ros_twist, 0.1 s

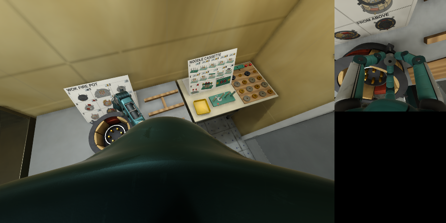R 450 289 135, -1 0 -100, -48 -88 1, 26, tips 0 -22 153, 18 10 153, -19 11 153. Base. Camera 90 -1 911, 41 -1 -91, -2 -100 0

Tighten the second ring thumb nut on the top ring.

twist: {linear: {x: 0.000, y: 0.000, z: 0.000}, angular: {x: 0.03, y: -0.04, z: 2.14}}
gripper: {position: 0.028}
thumb: {thumb_x: 0.000, thumb_y: -0.012, thumb_z: -0.009}
index: {index_x: 0.000, index_y: 0.000, index_z: 0.000}
middle: {middle_x: -0.017, middle_y: 0.004, middle_z: -0.009}
cmd_vel: {linear: {x: 0.000, y: 0.000}, angular: {z: 0.00}}
